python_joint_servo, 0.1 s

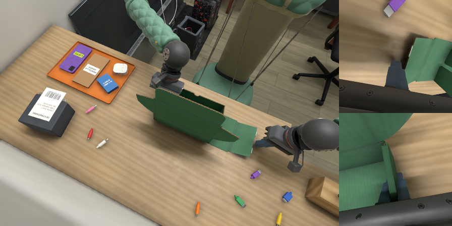R joints 35 42 -52 117 29 -82 49, 735 -167 23, 52 5 -85, 13 -99 2, 9. L joints 78 57 -101 115 83 -56 64, 667 215 25, 4 -33 -94, 13 -93 33, 0. Torso joints 740. Base. Camera 1015 3 677, -38 -17 -91, -52 85 6
right.servo_j([0.617, 0.731, -0.907, 2.049, 0.508, -1.433, 0.861])
right.gripper.move(0.009)
left.servo_j([1.354, 1.001, -1.754, 2.003, 1.448, -0.984, 1.125])
left.gripper.move(0.000)
torso.move(0.740)
base.move(0.000, 0.000, 0.000)

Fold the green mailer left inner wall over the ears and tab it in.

right.servo_j([0.613, 0.728, -0.916, 2.050, 0.471, -1.429, 0.869])
right.gripper.move(0.007)
left.servo_j([1.327, 1.000, -1.742, 1.993, 1.463, -0.934, 1.101])
left.gripper.move(0.001)
base.move(0.000, 0.000, 0.001)
